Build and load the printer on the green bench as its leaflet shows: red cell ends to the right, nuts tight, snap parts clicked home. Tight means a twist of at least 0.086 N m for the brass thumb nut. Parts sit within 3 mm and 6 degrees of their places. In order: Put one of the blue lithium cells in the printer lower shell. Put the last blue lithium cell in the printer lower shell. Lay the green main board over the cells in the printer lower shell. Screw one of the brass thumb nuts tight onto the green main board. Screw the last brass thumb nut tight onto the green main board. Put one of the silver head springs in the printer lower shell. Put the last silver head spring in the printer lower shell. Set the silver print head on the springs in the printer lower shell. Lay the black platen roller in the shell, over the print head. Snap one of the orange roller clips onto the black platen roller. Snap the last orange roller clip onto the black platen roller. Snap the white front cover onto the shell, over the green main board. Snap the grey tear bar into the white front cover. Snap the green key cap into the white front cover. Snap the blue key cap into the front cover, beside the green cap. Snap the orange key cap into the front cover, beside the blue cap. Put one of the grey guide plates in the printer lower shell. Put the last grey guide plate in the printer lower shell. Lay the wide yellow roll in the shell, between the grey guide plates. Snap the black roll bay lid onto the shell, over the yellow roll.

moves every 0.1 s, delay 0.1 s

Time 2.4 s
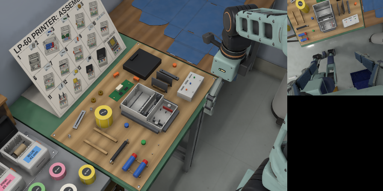C552 R552710412501600500557500582138e566597336

hold
B500499500
B500495501
B499489501
B498484501
B498480502
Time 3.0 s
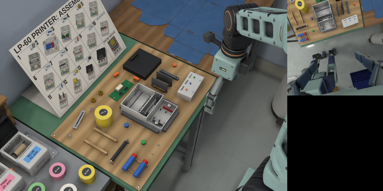C552 R553710413501600500557499582138e567597338

B498475503
B498471503
B497468503
B497467503
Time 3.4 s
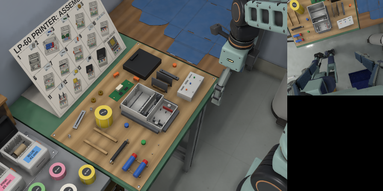C552 R560710421501600500556499583138e574597346

B497465504
B497464504
B497464504
B497465503
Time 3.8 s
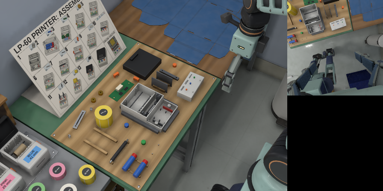C552 R568710433501600500555500583138e583597358

B497467503
B497470503
B498473503
B498475503
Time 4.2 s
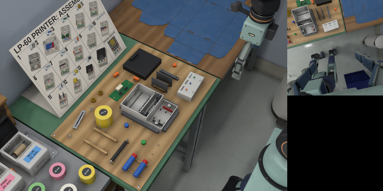C552 R577710445501600500555500584138e592597369

B498480502
B498485501
B499490501
B500495501
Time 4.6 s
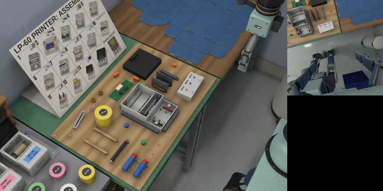C552 R582710452501600500554500584138e598597377

hold
hold
hold
hold
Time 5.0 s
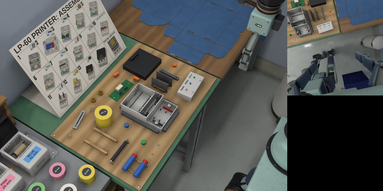C552 R582710453501600500554500584138e599597378

hold
R497501500500498499500
R489503501501495498500
R479505502501490497500
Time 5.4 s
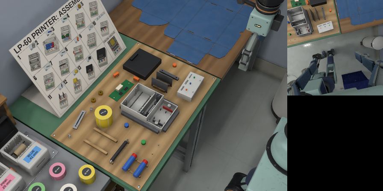C552 R581711453502600500552499585138e598597378

R469508502501485496500
R458512500502481495500
R448516495502477494500
R438520488502472494500e473505513
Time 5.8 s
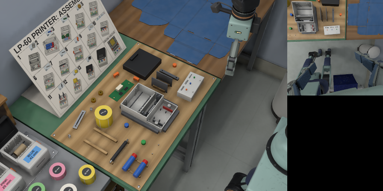C552 R566715453508600504529494596138e592598381

R433524480501470496500e473506512
R428527470500468497500e470508511
R426529458500467499500e469509509
R429530447498467500500e470510507
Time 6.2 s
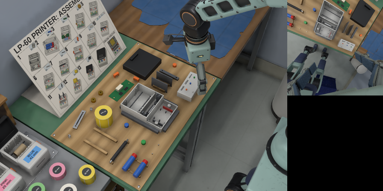C552 R535726442513599510482492598138e578601387

R433530436496467502500e470511506
R440529430495469503500e472511504
R451525428494472504500e475511502
R461521430494475504500e479510502
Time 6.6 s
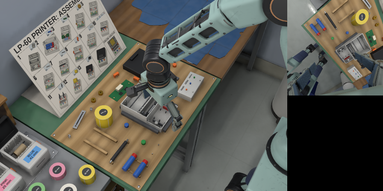C552 R507739413507599509437497578138e563606389

R471516437494480504500e483509502
R479511446494484504500e487508501
R486507460495488503500e491505501
R493504476496493502500e495503501
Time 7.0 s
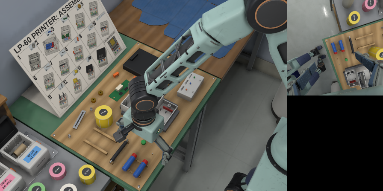C552 R496746386501600503418499557138e555610389

R497501490e499501502
hold
hold
hold
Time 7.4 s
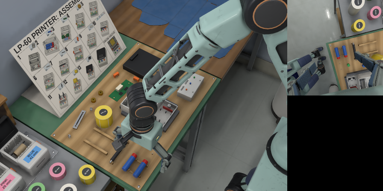C552 R495747382500600500415500553138e553611389

R500499502
R500497504500500500493
R500499506
R499503508500501500460
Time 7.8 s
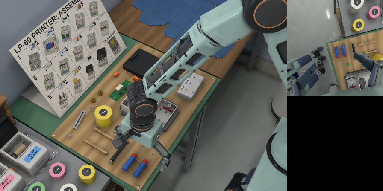C552 R495746383500600500415500553133e554611390

R499508507500501500460
R499512504500500500460
R500514502500500500460
R500514501500501500460
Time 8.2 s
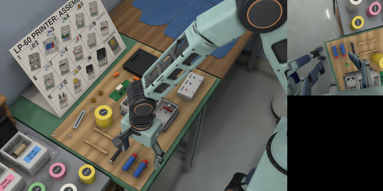C552 R494750385500600500416500554093e552613391

R500514501500501500460
R500513501501501501460
R500511500501501501473
R500508500500500500500
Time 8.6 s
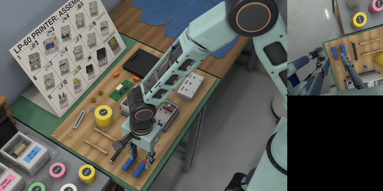C552 R494756386499600500417499555035e548615392

hold
hold
hold
R500503498
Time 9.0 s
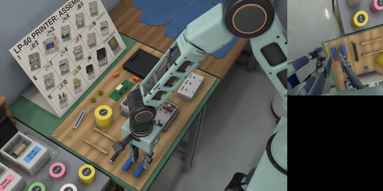C552 R494758386500600500417500555030e546617392

R499507497
R499513498500499500500
R499518499
R500517500
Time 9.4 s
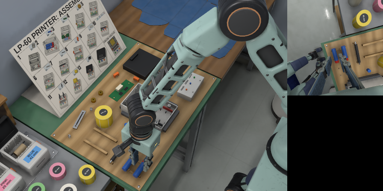C552 R494762385500600500416500554030e544618392

R500512500
R500507500
R500504500
R500502500
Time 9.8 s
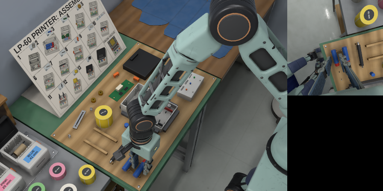C552 R494767385500600500416500554030e540622392

hold
hold
R500500500500500500482
hold
hold
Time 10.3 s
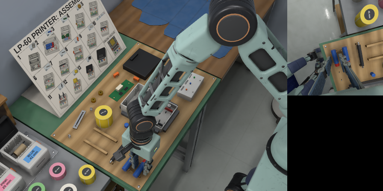C552 R494767385500600500416499554028e540622392

hold
hold
hold
R500491501
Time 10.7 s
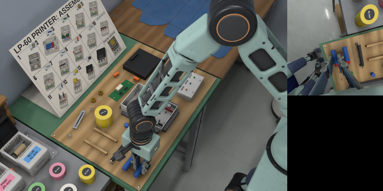C552 R494767385500600500416500554017e540622392

R501481504
R507475516501500501500
R513476531501500502500
R517483545502501503500
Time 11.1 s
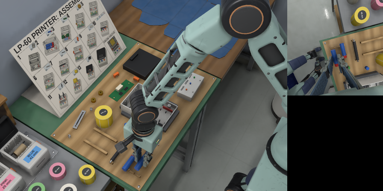C552 R496759390498600501416498554017e545617393

R520493554502500503500
R521498557503500503500
R521499557503500504500
R522500556504500504500
